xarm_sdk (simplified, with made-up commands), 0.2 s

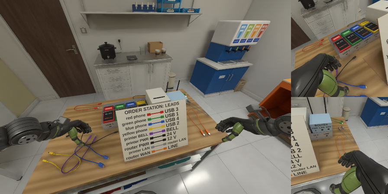R 389 -350 192, -12 48 -87, 93 -24 -26, 64, tips 15 7 125, 21 87 126, 4 87 125, -12 88 122, -27 87 110. L 339 321 170, -7 -36 -93, -97 -19 15, 60, tips 15 -9 125, 21 -84 125, 4 -84 125, -12 -86 122, -27 -87 109. Base. Head 4 39. Camera 107 5 630, 78 5 -63, 7 -100 0
right.set_servo_cartesian([389.5, -350.2, 192.2, -163.2, -25.0, 68.1])
right.set_gripper_position(570)
right.move_thumb(15.2, 7.4, 124.5)
right.move_index(20.8, 87.1, 125.6)
right.move_middle(3.8, 86.6, 125.4)
right.move_ring(-12.1, 87.9, 121.8)
right.move_little(-27.0, 87.1, 109.8)
left.set_servo_cartesian([338.8, 321.3, 170.3, 170.9, -19.5, -75.9])
left.set_gripper_position(536)
left.move_thumb(14.9, -8.8, 124.8)
left.move_index(21.1, -84.0, 125.4)
left.move_middle(4.2, -84.5, 125.4)
left.move_ring(-12.4, -85.8, 121.8)
left.move_little(-27.1, -86.7, 109.3)
base.move(0.0, 0.0, 0.0)
head.move(3.8, 39.0)

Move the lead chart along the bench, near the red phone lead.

right.set_servo_cartesian([415.9, -340.7, 190.3, -157.0, -29.1, 70.7])
right.set_gripper_position(478)
right.move_thumb(15.2, 15.3, 124.5)
right.move_index(20.8, 81.4, 125.5)
right.move_middle(3.8, 82.7, 125.4)
right.move_ring(-12.1, 84.0, 121.6)
right.move_little(-27.1, 86.1, 109.5)
left.set_servo_cartesian([346.6, 300.0, 170.5, 166.1, -23.6, -71.2])
left.set_gripper_position(521)
left.move_thumb(15.4, -12.9, 124.3)
left.move_index(20.6, -81.6, 125.4)
left.move_middle(4.1, -84.3, 124.9)
left.move_ring(-12.4, -83.3, 121.8)
left.move_little(-27.0, -84.9, 109.7)
base.move(-0.1, 0.2, 0.0)
